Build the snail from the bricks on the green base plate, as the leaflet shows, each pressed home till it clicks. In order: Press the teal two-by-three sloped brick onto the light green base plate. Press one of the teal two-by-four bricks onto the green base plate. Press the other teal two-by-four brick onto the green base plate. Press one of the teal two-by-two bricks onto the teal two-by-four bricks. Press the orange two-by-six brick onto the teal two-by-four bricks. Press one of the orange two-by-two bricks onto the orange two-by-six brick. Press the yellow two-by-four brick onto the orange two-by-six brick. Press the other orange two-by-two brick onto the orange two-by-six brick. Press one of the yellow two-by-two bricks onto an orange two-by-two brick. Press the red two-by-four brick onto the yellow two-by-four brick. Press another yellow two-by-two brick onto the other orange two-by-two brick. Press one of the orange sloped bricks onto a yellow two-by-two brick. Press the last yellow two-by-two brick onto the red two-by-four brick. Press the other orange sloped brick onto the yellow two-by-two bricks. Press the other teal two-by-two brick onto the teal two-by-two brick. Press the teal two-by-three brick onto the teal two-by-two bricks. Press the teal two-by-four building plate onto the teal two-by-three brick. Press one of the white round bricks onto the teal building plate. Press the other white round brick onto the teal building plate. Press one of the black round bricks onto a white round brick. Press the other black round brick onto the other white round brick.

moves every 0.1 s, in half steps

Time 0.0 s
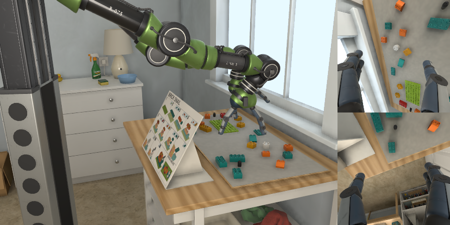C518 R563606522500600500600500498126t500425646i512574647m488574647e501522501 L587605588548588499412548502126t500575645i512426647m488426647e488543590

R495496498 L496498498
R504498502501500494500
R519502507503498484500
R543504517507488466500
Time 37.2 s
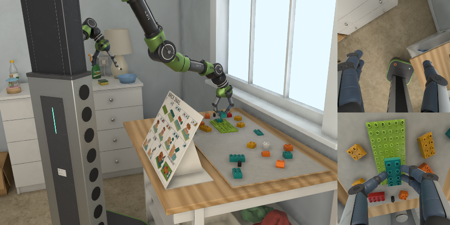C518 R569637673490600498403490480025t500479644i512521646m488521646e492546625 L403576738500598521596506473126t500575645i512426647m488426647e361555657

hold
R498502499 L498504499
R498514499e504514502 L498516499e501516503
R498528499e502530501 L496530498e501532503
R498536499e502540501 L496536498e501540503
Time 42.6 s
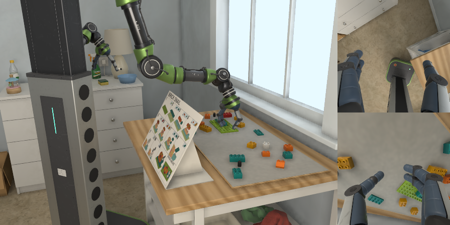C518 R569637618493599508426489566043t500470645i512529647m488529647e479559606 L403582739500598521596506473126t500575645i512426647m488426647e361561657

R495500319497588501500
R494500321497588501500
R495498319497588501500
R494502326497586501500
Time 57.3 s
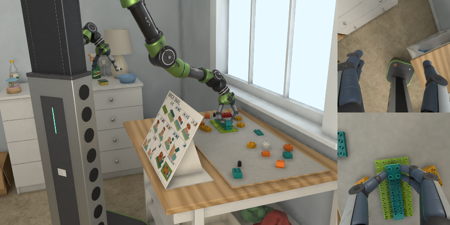C518 R574644655499595469402493482025t500479644i512521646m488522646e493552625 L403582739500598521596506473126t500575645i512426647m488426647e361561657

R500504500
hold
R497500501
R496502500
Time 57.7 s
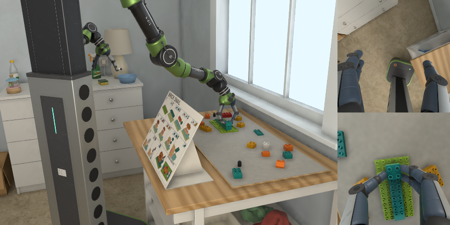C518 R574644655498595469402493483025t500479644i512521646m488522646e494551625 L403582739500598521596506473126t500575645i512426647m488426647e361561657

R495508498
R495514498
R491522496
R490528493
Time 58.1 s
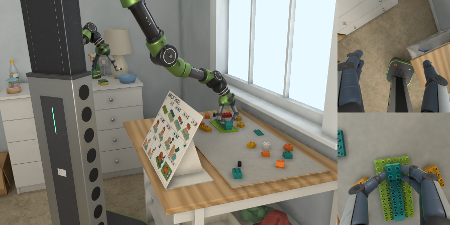C518 R574645655499595469402493483025t500479644i512521646m488521646e494551626 L403582739500598521596506473126t500575645i512426647m488426647e361561657

R490526493
Rt500524489i500480493
Rt500526489i500479493m500480493
Rt500527487i500478492m500479492
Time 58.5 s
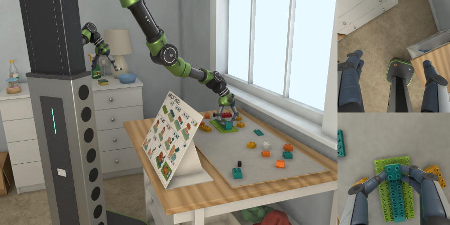C518 R574646655499595469402494483025t500479644i512521646m488521645e495550626 L403582739500598521596506473126t500575645i512426647m488426647e361561657

Rt500528487m500478492
Ri500477491
R491514496t500515495i500488497m500488497
R496502498t500499500i500499500m500499500
R498496499t500499500i500501500m500501500
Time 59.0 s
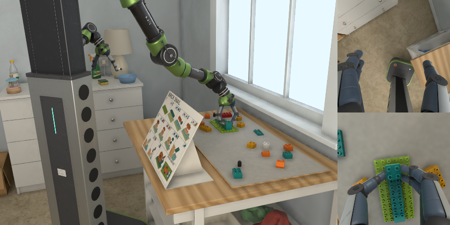C518 R573646655499595469402493483026t500478643i512521646m488521645e495550626 L403582739500598521596506473126t500575645i512426647m488426647e361561657

R501494498t500498500i500503500m500503500
R499478497t500498500i500504500m500504500
R497452497t500498500
R493438501500508500500t500496500i500505500m500504500
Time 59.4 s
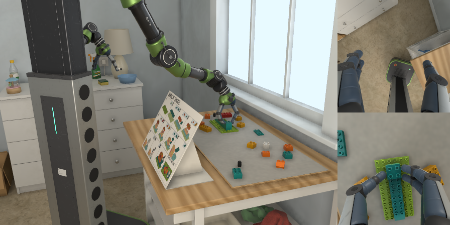C518 R574643655498595470402493483033t500475644i512525646m488525646e492552625 L403582739500598521596506473126t500575645i512426647m488426647e361562657

R484444506502524501500t500496501
R470456517506552501500t500496502i500504501m500503501
R454466528511584501500m500502501
R441472537514610498500t500498501
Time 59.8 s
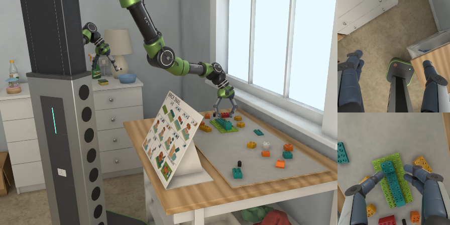C518 R569635658491596474401493507042t500470645i512530647m488529646e491552625 L403582739500598521596506473126t500575645i512426647m488426647e361561657

R433484542515624496500m500501500
R427494544514630493500
R425502543512634492500
R424508542509634489500
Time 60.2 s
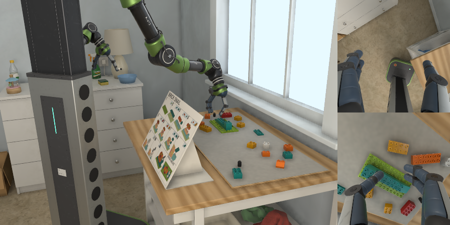C518 R558633666482598494430492571043t500469646i512530647m488530647e492551629 L403582739500598521596506473126t500575645i512426647m488426647e361561657

R424510542508634488500
R423512544504634486500
R421514543502634486500
R423518544500630487500
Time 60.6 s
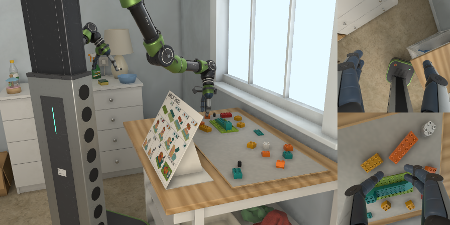C518 R545636674493599509499491600044t500469646i512530647m488530646e489551630 L403582739500598521596506473126t500575645i512426647m488426647e361561657

R427524539499622488500
R439524533497602492500
R454520523498576495500
R471518515499546497500
